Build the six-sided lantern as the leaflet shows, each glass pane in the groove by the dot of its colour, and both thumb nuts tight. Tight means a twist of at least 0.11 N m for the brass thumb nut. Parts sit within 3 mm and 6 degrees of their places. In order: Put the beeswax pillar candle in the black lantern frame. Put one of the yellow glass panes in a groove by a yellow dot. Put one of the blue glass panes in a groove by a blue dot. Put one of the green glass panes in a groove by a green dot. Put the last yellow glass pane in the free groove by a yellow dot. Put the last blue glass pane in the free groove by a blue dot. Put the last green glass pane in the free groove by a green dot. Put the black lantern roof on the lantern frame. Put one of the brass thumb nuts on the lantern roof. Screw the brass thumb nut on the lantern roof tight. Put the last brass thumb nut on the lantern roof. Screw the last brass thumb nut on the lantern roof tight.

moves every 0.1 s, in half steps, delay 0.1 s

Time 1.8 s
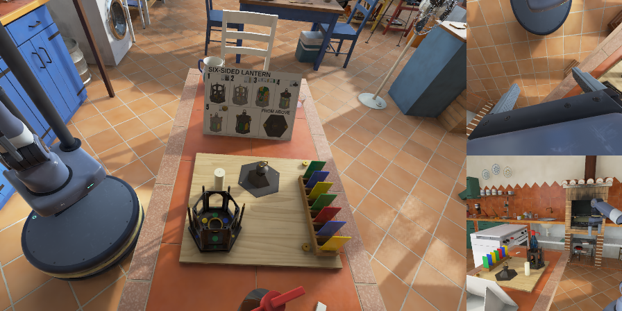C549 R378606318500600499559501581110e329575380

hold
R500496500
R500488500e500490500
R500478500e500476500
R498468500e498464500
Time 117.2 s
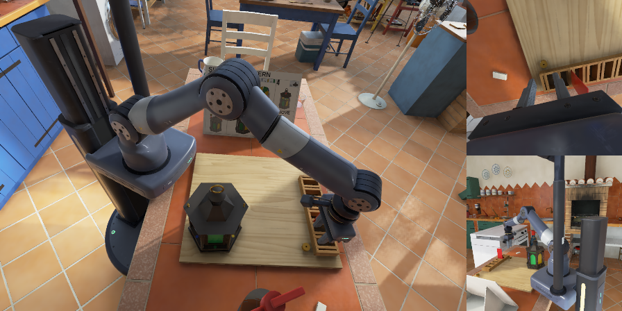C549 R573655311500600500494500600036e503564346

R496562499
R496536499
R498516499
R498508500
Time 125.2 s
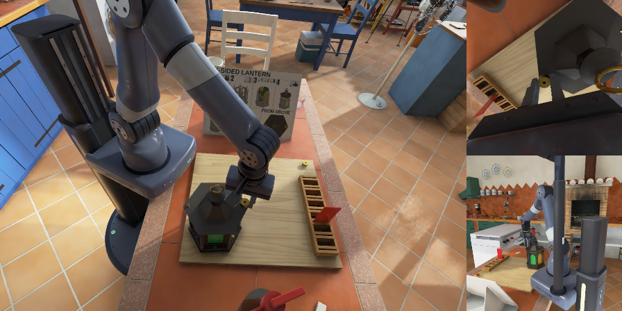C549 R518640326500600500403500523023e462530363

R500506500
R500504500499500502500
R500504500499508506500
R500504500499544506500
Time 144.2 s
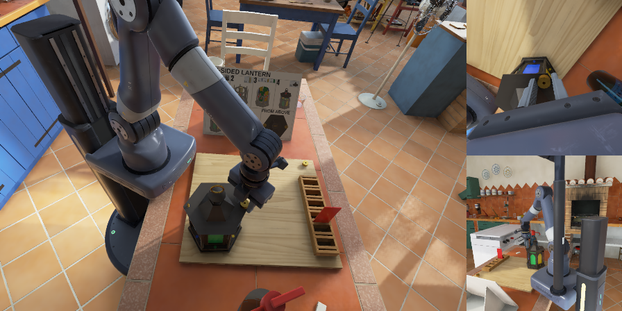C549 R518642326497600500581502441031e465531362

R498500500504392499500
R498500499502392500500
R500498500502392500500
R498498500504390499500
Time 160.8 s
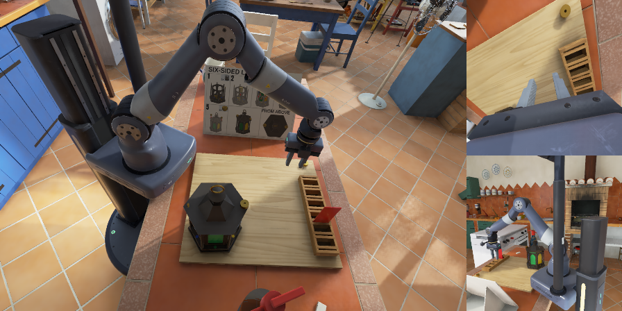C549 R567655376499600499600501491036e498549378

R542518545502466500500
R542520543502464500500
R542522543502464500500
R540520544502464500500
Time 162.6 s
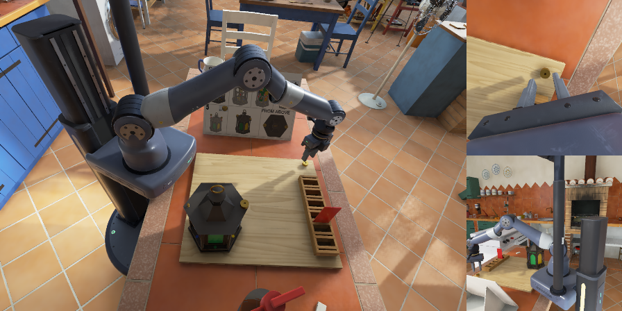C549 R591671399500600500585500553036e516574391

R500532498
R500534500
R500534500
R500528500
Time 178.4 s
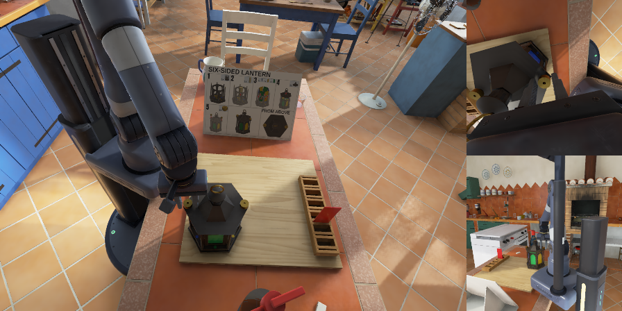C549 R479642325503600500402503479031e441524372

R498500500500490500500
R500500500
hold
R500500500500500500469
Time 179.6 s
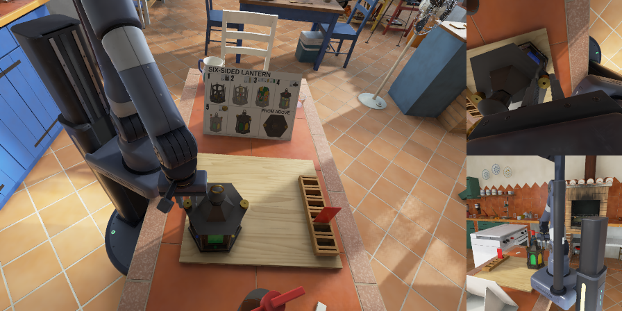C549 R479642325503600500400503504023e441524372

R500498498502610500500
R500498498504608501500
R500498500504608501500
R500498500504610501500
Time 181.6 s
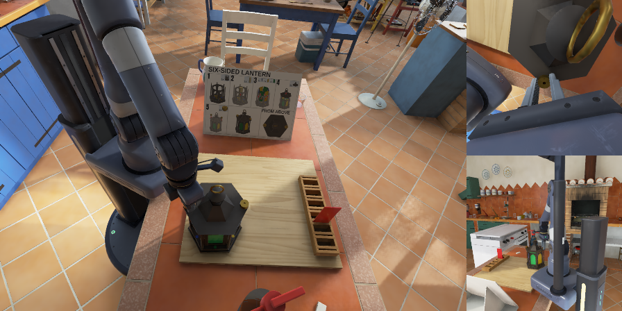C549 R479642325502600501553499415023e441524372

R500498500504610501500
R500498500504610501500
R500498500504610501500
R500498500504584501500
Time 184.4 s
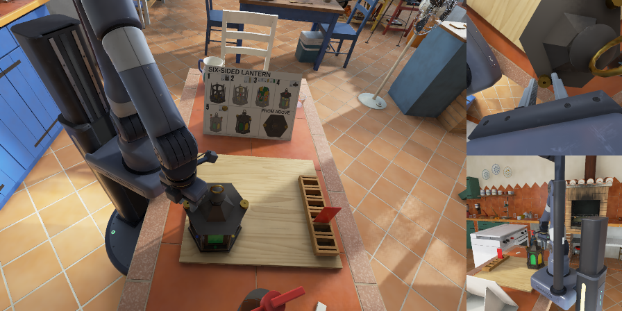C549 R479642325503600500590498456031e441524372

R500498500498390500500
R500500500498392499500
R500500500498390499500
R500500500498392499500
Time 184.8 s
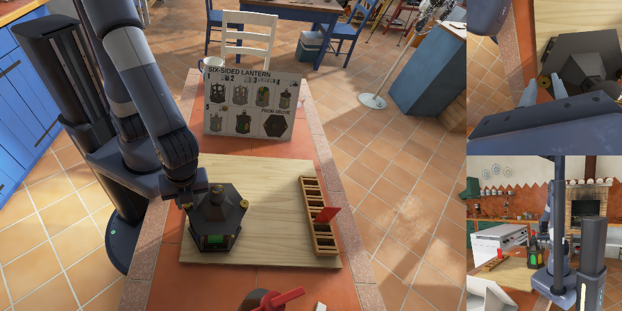C549 R479642325502600500593498536031e441524372

R500500498496392499500
R498500499496392499500
R500500500498390499500
R500500500498390499500
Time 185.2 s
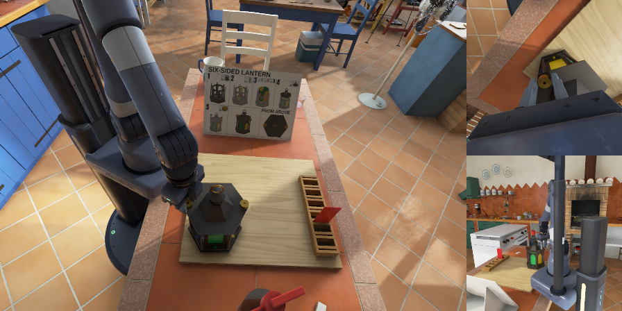C549 R479642325503600500537499593031e441524372

R500500500496392499500
R500498500496390499500
R500498500496392499500
R500500500496390499500
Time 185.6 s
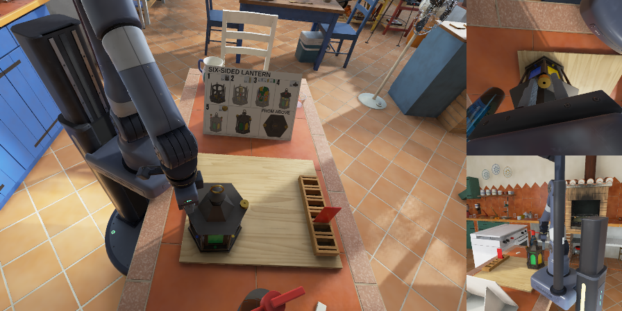C549 R479642325503600500456502590031e441524372

R500500500498392500500
R500500500498390500500
R500500498496390499500
R498500500496390499500
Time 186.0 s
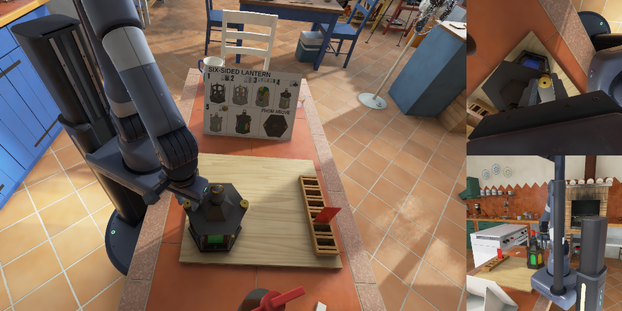C549 R479642325503600500405503530031e441524372

R498500500498388499500
R500500500498416499500
R500500498498458499500
hold
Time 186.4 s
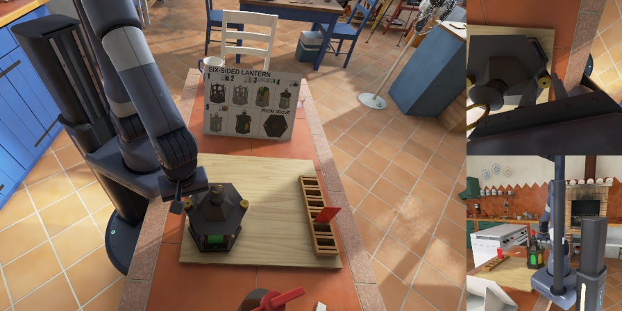C549 R479642325503600500407503463031e441524372

hold
R500498500
R500498500500500500469
hold
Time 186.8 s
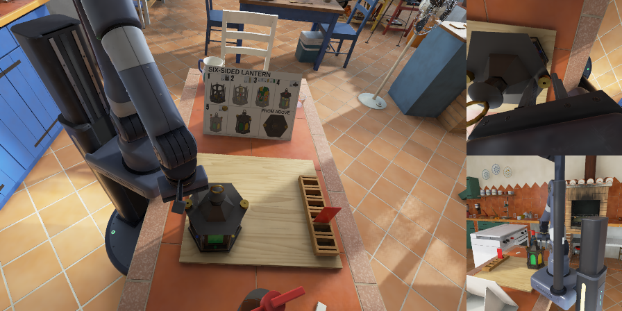C549 R479642325504600500408503461031e441524372

hold
hold
R500500500502526500500
R500500500504570501500
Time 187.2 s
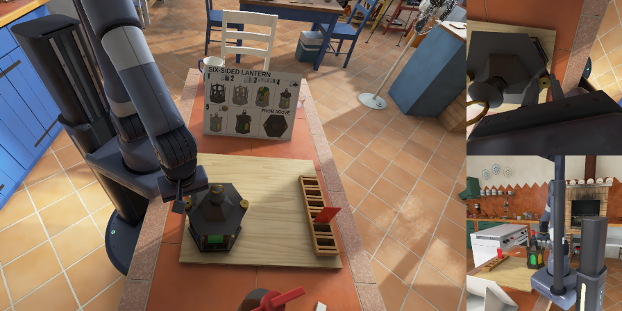C549 R479642325503600500407503463023e441524373

R500500500504598501500
R500500500504608501500
R500500500502608500500
R500500500502608500500
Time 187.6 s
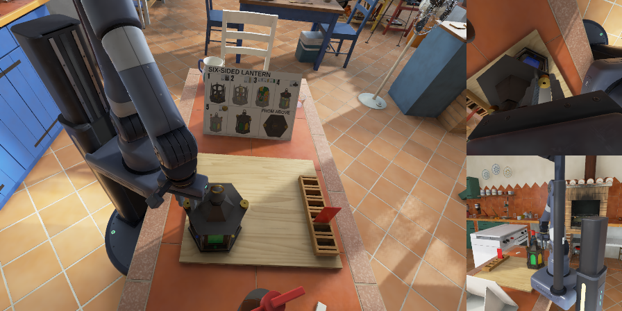C549 R479642325503600500406503534023e441524372

R500500500504610501500
R500500500504608501500
R500500500504608501500
R500500500504608501500
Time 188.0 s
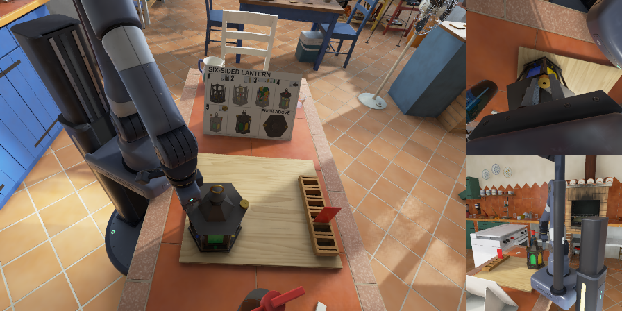C549 R479642325503600499461502592023e441524373

R500500500504608501500
R500500500504608501500
R500500500504612501500
R500500500504610499500
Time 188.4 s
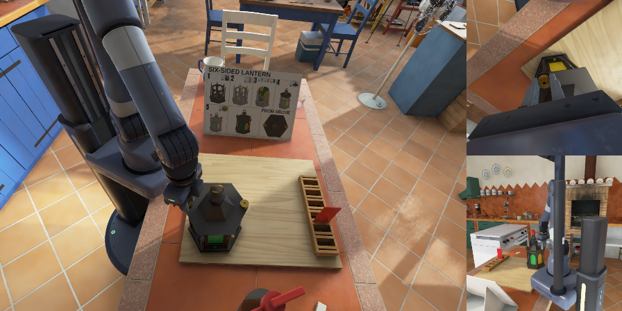C549 R479642325502600499540500592023e441524373

R500500500504610499500
R500500500506610499500
R500500500506608499500
R500500500504610499500
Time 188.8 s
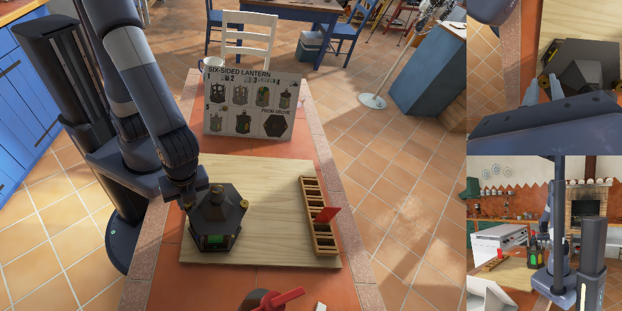C549 R479642325502600500595498532023e441524372

R500500498504610499500
R500500498504612501500
R500500500504610501500
R500500500502610501500
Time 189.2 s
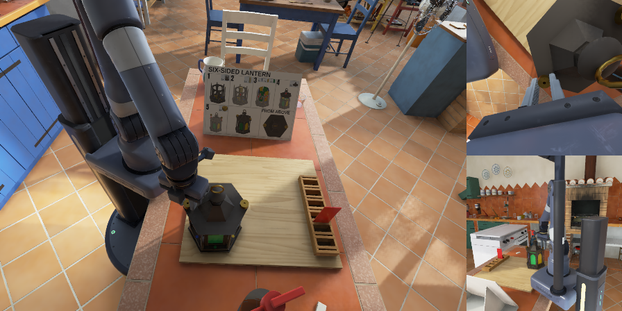C549 R479642325502600501588498452023e441524372

R500500500502608501500
R500500500504610501500
R500498500504608501500
R500498500504610501500
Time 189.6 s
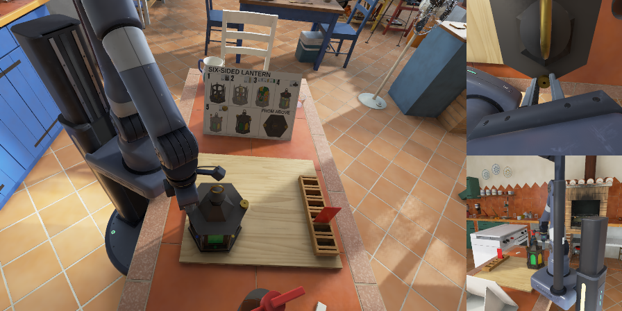C549 R479642325503600500525500403023e441524372

R500498500504610501500
R500498500504610501500
R500498500504586499500
R500498500504542499500
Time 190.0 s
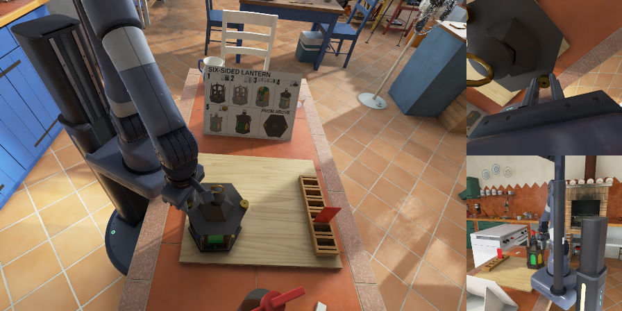C549 R479642325503600500448501415023e441524372

hold
hold
R500500500502500500514
R500500500502500500508
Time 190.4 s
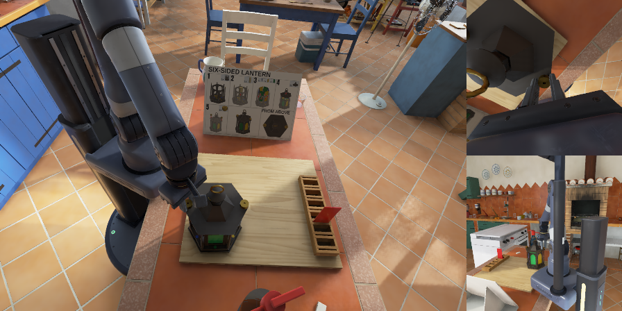C549 R479642325503600500439502421023e441524372

hold
hold
R498500500500492500500
R498500500498454499500
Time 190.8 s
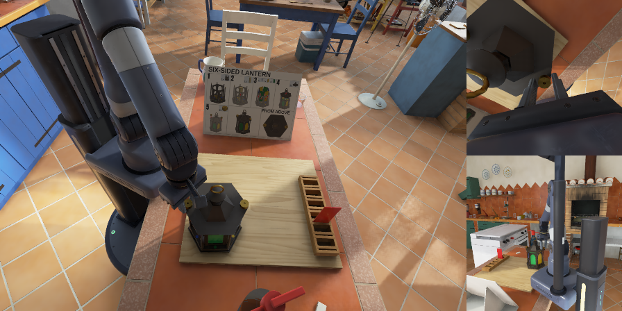C549 R479642325503600501440503420031e441524372

R500500500498412499500
R500500500498394499500
R500500500496390499500
R498500500496390499500
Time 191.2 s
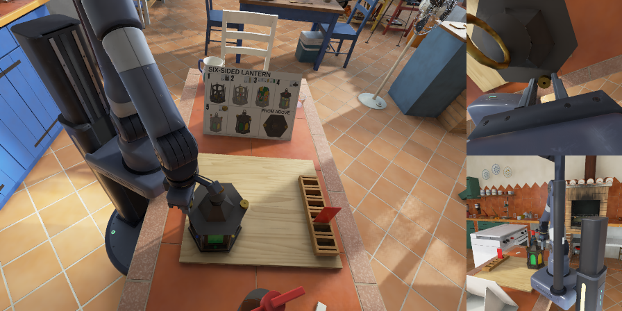C549 R479642325503600501499501400031e441524372

R498500500498390499500
R500500498498390499500
R500500498496392499500
R500500500496390499500
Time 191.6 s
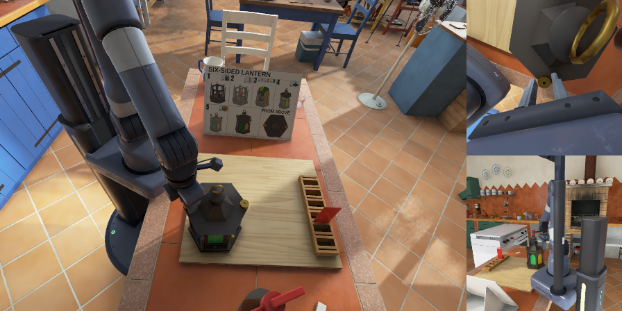C549 R479642325503600501572498431031e441524372

R500498500498390499500
R500498500498390500500
R500500500496390501500
R500500500496390499500
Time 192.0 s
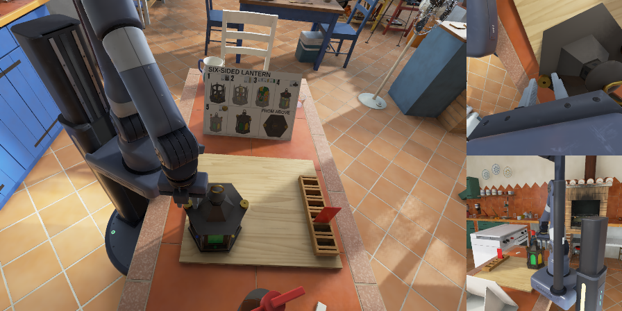C549 R479642325502600500600498506031e441524372

R498500500498390499500
R498500500498392499500
R500500500498392499500
R500500498496390499500
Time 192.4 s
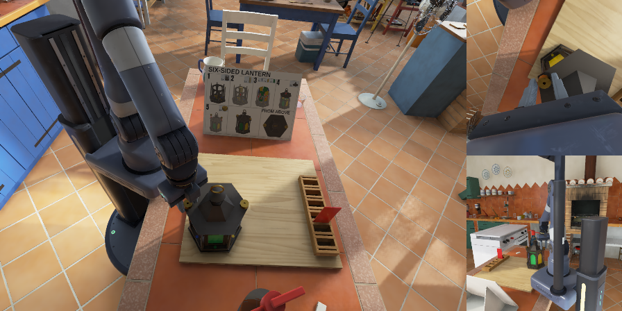C549 R479642325503600500563499577031e441524372

R500500498496390499500
R500498500498390499500
R500498500498392500500
R500500500496392499500
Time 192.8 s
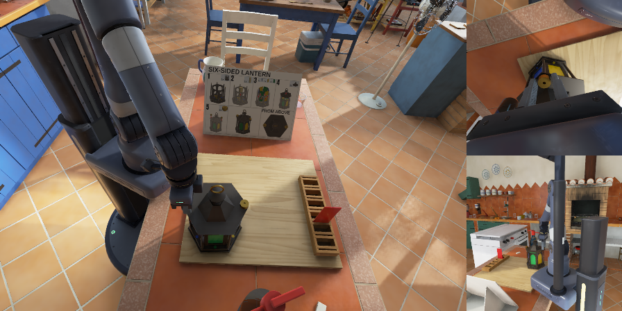C549 R479642325503600500486500599031e441524372

R500500500496392499500
R500500500496392499500
R500500500498392499500
R500500500498390499500
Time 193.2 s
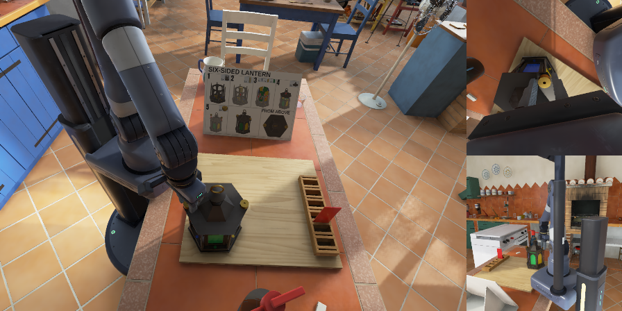C549 R479642325503600500418503557031e441524372

R500500498496390499500
R498500499496390499500
R498500500498398499500
R500500500498436500500
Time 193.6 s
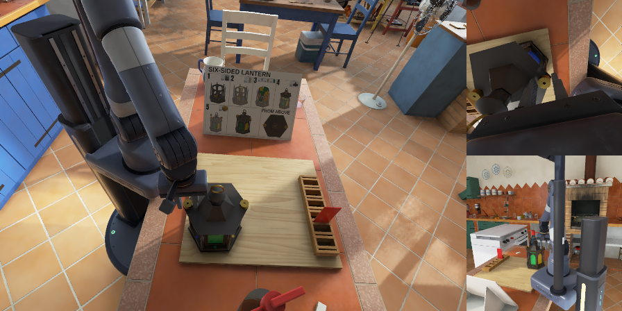C549 R479642325503600500402503480031e441524372

hold
hold
hold
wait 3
R498500500
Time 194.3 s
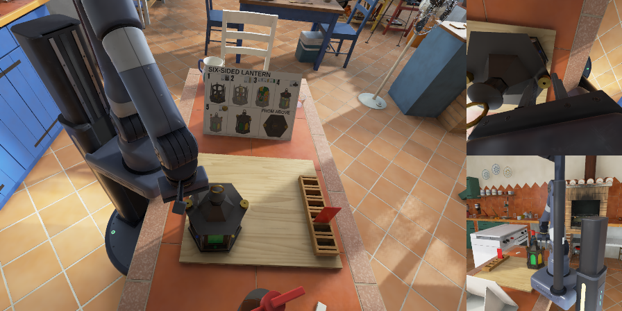C549 R479643325503600500408503462031e441524372

hold
hold
hold
R500500500500500500469
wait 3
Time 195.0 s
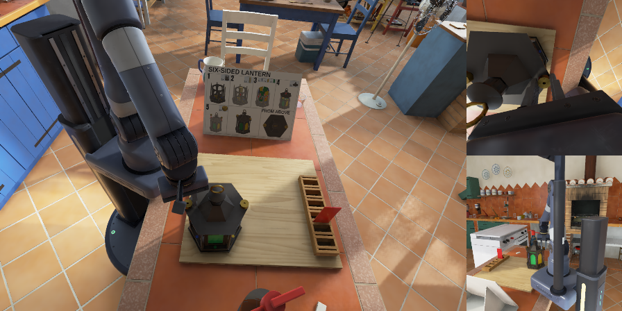C549 R479643325503600500408503462024e441524372

R500500500502524500500
R500500500502568500500
R500500500502598500500
R500500500504606499500
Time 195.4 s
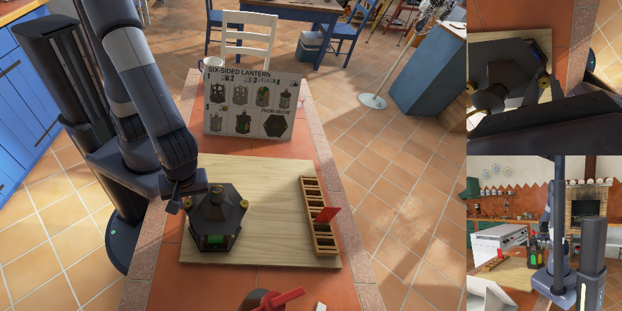C549 R479643325503600500401503485023e441524372

R500500500504608499500
R500500500504608499500
R500500500504608501500
R500500500504608501500
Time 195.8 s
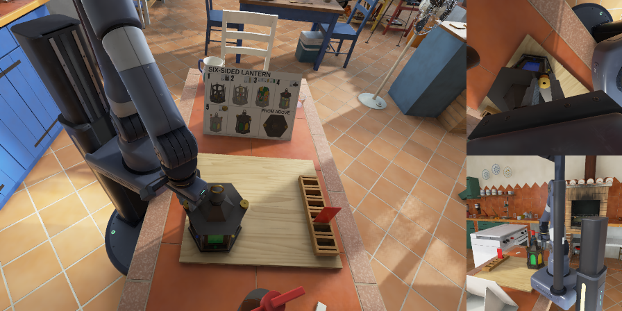C549 R479643325503600499421503561023e441524372

R500500500504610501500
R498500500504612501500
R498500500504608501500
R498500500504610501500
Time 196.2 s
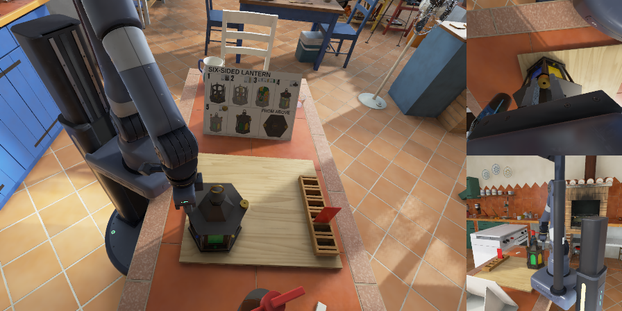C549 R479643325503600499491501600023e441524372

R498498500504610501500
R498498500506608501500
R498498500506608499500
R498498500504610499500
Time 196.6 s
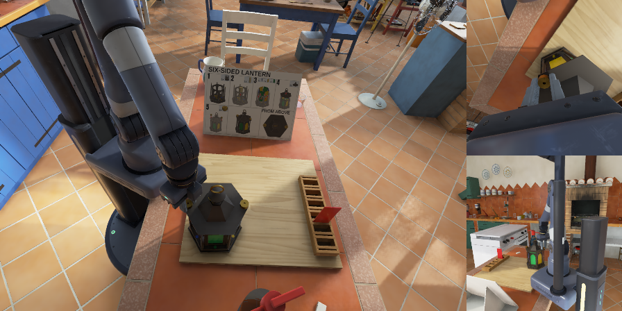C549 R479643325502600499566499575023e441524372

R498498500504610501500
R498498500506610501500
R500498500504610499500
R500498500504612499500
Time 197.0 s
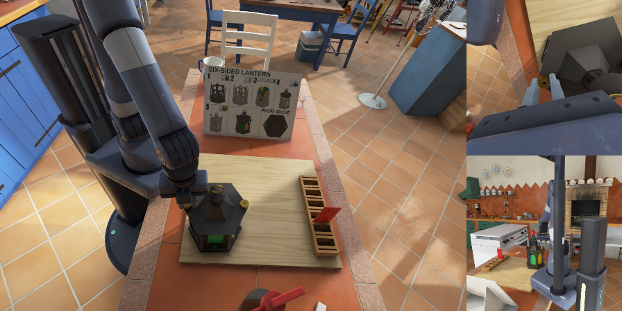C549 R479643325502600500600498503023e442524372

R500498500504610499500
R500498500504608501500
R500498500504610501500
R500498500504610501500
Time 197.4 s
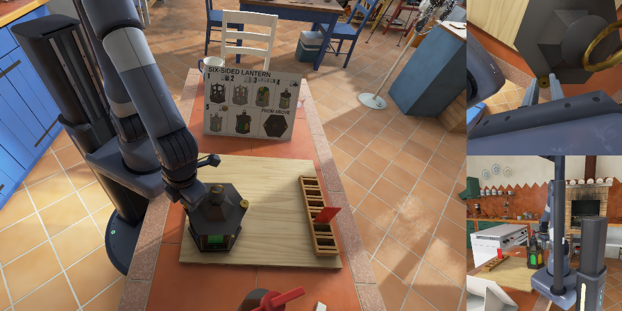C549 R479643325503600501570499428023e442524372

R500498500502610501500
R500498500504608501500
R500498500504610501500
R500498500504610501500
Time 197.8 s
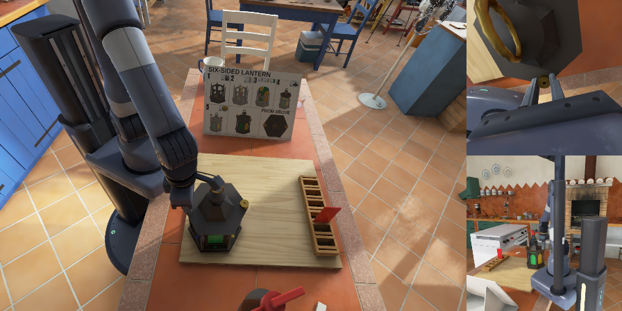C549 R479643325503600500495500400023e441524372

R500498500504584501500
R500498500504542499500
hold
hold
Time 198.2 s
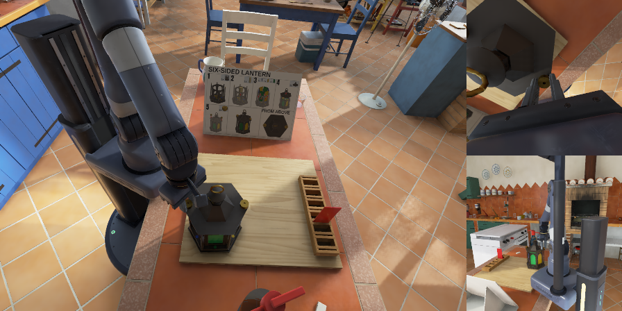C549 R479643325503600500440502420023e441524372

hold
hold
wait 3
R500498500502500500514
R500498500502500500508
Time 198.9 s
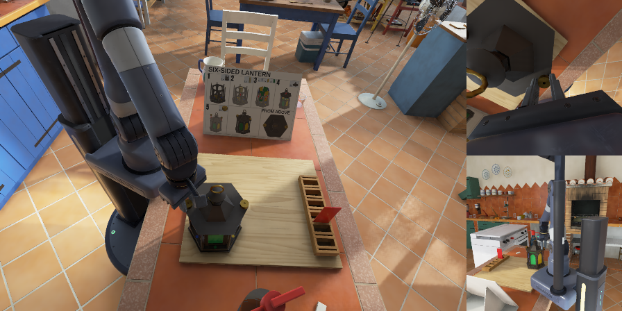C549 R479643325503600500439502420024e441524372

hold
hold
R500500500500476500500
R500500500498436499500
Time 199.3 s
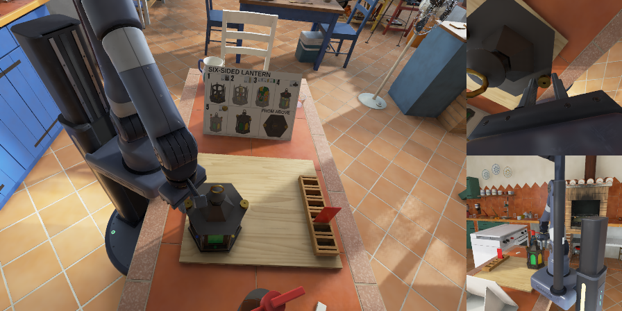C549 R479642325503600501441502419031e441524372

R498500500498406499500
R498500500496396499500
R500500500496396499500
R500500500498396499500
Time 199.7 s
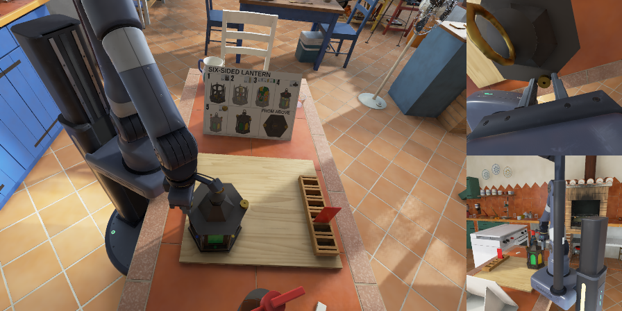C549 R479643325503600500506500400031e441524372

R500500498498398499500
R500500498498396499500
R498500500496394499500
R498500500496396499500
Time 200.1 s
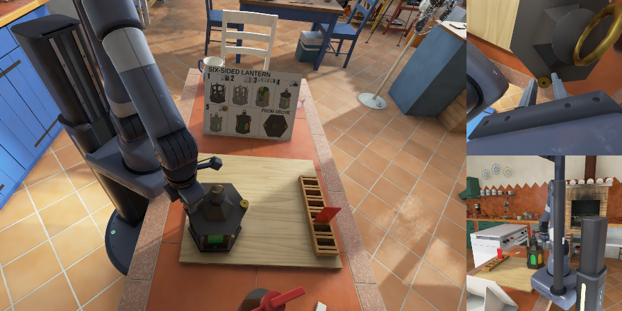C549 R479643325503600501575498434031e442524372

R500498500498398500500
R500498500498398500500
R500500500498396499500
R500500500498396499500
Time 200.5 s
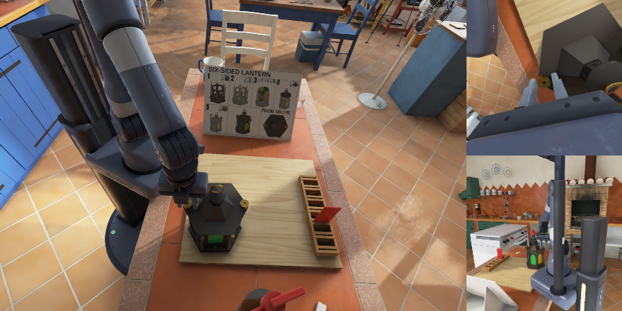C549 R479642325502600500600498506031e441524372

R500500500496396499500
R500500500496396499500
R500500500498396499500
R500500498498396499500
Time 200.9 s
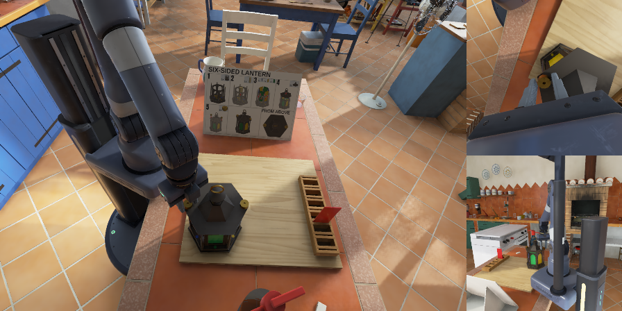C549 R479643325502600500567499575031e441524372

R500500498496394499500
R498498500496394499500
R500498500496396501500
R500500500498396500500
